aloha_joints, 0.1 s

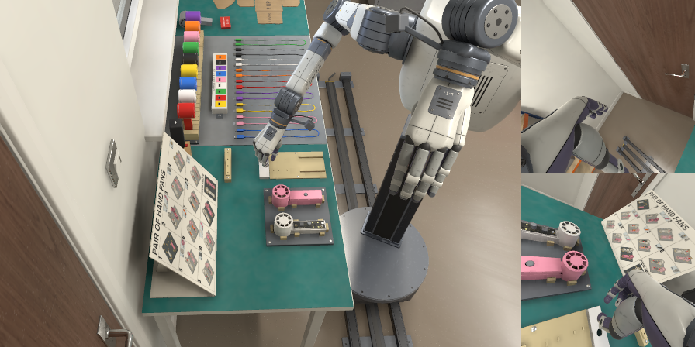R joints -61 26 24 113 34 -23 8, 183 -456 87, 0 1 -100, 97 -26 0, 10, tips 15 28 123, 16 62 124, 6 44 74, -10 40 66, -21 39 59. L joints 126 -3 -82 49 -95 95 -128, 597 -68 773, 0 0 -100, -100 0 0, 96, tips 15 12 123, 21 -106 124, 4 -106 125, -13 -107 122, -28 -104 102. Torso joints 876. Base. Camera 1110 -102 1342, -55 -23 -80, -41 91 2
[2.206, -0.054, -1.439, 0.862, -1.665, 1.664, -2.230, 1.00, 0.015, 0.012, 0.123, 0.021, -0.106, 0.124, 0.004, -0.106, 0.125, -0.013, -0.107, 0.122, -0.028, -0.104, 0.102, -1.064, 0.453, 0.413, 1.964, 0.585, -0.410, 0.148, 0.10, 0.015, 0.028, 0.123, 0.016, 0.062, 0.124, 0.006, 0.044, 0.074, -0.010, 0.040, 0.066, -0.021, 0.039, 0.059, 0.876, 0.000, 0.000, 0.000]

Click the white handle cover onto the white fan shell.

[2.206, -0.054, -1.439, 0.862, -1.665, 1.664, -2.230, 1.00, 0.015, 0.012, 0.123, 0.021, -0.106, 0.124, 0.004, -0.106, 0.125, -0.013, -0.107, 0.122, -0.028, -0.104, 0.102, -0.991, 0.371, 0.460, 1.877, 0.545, -0.433, 0.191, 0.18, 0.015, 0.024, 0.124, 0.015, 0.069, 0.125, 0.006, 0.044, 0.075, -0.010, 0.040, 0.067, -0.021, 0.040, 0.059, 0.876, 0.000, 0.000, 0.000]
